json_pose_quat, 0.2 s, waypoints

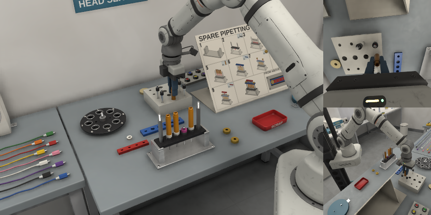R 552 -388 82, 0 0 -100, -69 72 0, 15. Base. Camera 234 622 665, 29 -80 -52, -95 -31 -6
{"arm": {"position": [0.552, -0.388, 0.082], "rotation": [0.001, -0.375, 0.927, -0.001], "gripper": 0.015}, "base": [0.000, 0.000, 0.000]}

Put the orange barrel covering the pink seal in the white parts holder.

{"arm": {"position": [0.552, -0.388, 0.078], "rotation": [0.001, -0.375, 0.927, -0.002], "gripper": 0.009}}
